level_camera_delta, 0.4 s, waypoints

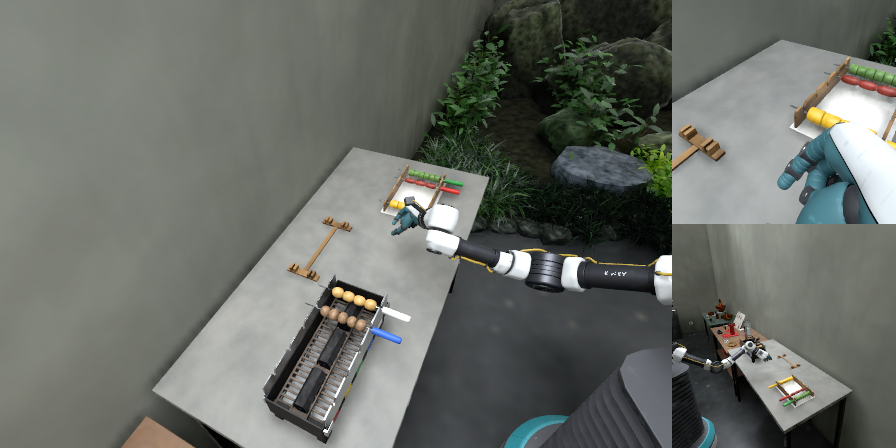R 138 879 884, -60 79 9, 16 1 99, 19, tips 15 23 124, 15 71 125, 6 44 74, -10 40 66, -22 39 59. Base. Camera 1030, -4 69 72, 100 6 0

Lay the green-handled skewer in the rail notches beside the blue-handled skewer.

R507563531500496500501t500500500i500500500m500500500r500500500l500499499 B500500500
